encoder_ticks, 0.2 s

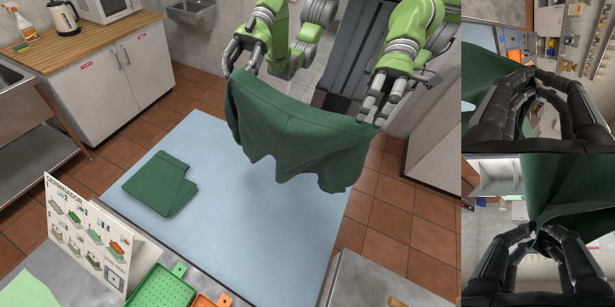R joints 5 36 51 73 137 131 40, 697 -236 1433, 82 0 -57, 0 100 0, 0, tips 18 -9 148, 18 6 148, -18 5 148, -18 -9 148. L joints -16 32 56 69 124 122 -36, 695 87 1436, 86 0 -52, 52 0 86, 0, tips 17 1 142, 18 -9 147, -18 -8 147, -18 3 142. Torso joints 830. Base. Camera 1151 22 1764, -55 -32 -77, -51 86 1
2109,2454,2625,2878,3603,3542,2503,0,18,-9,148,18,6,148,-18,5,148,-18,-9,148,1871,2407,2686,2832,3463,3433,1642,0,17,1,142,18,-9,147,-18,-8,147,-18,3,142,830,0,0,2048

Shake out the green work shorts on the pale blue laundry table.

2108,2459,2616,2875,3610,3531,2510,0,18,25,126,18,-38,114,-18,-38,114,-18,35,115,1873,2412,2678,2828,3470,3425,1647,0,19,-18,130,18,31,118,-18,31,118,-18,-28,121,831,0,0,2048
